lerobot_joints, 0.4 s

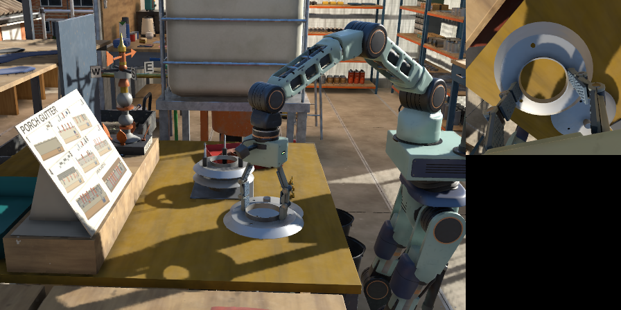R joints -42 54 -2 60 2 66 -23, 520 419 1002, 0 0 -100, 89 -46 0, 92. Torso joints 437. Base. Camera 556 1664 1548, 3 -95 -31, -100 -4 1
{"j1.pos": -41.6, "j2.pos": 54.2, "j3.pos": -2.3, "j4.pos": 60.1, "j5.pos": 2.2, "j6.pos": 65.9, "j7.pos": -23.1, "grip.pos": 67, "t1.pos": 437.1, "forward.pos": 0.0, "left.pos": 0.0, "turn_left.pos": 0.0}

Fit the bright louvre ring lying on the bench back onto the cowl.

{"j1.pos": -35.8, "j2.pos": 45.0, "j3.pos": -3.9, "j4.pos": 66.7, "j5.pos": 3.0, "j6.pos": 68.7, "j7.pos": -23.2, "grip.pos": 57, "t1.pos": 437.1, "forward.pos": 0.0, "left.pos": 0.0, "turn_left.pos": 0.0}
